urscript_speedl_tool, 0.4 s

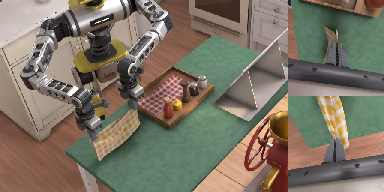R -348 1184 1107, 0 100 0, 69 0 -72, 2. L -188 1184 1261, 0 100 0, 70 0 -72, 2. Base. Camera 1320, -8 67 74, 99 12 0

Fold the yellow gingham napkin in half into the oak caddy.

speedl(in_tool([0.121, 0.001, -0.117, 0.00, 0.00, 0.00]), a=5) # right
rq_move(251) # right
speedl(in_tool([0.118, 0.000, -0.118, 0.01, 0.00, -0.02]), a=5) # left
rq_move(249) # left
set_base([0.000, 0.000, 0.000])
